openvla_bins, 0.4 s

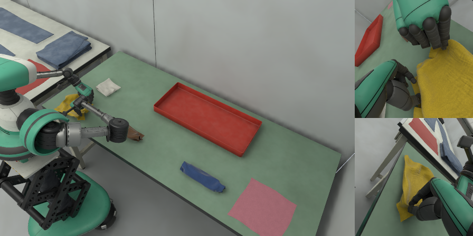R -596 -24 1640, 5 57 82, -72 -55 43, 0, tips 14 40 125, 17 53 126, 6 45 63, -10 43 56, -22 42 51. L -579 -100 1733, -1 63 77, -87 -39 31, 14, tips 15 -26 124, 15 -67 125, 7 -44 74, -10 -40 66, -21 -39 60. Base. Camera 1274, 3 -65 -76

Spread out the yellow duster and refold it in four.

128 128 128 128 128 128 0 128 128 128 128 128 128 128 128 128 128 128 128 128 128 128 128 128 128 128 128 128 0 129 119 125 129 137 126 128 128 126 128 128 126 129 128 125 128 128 128
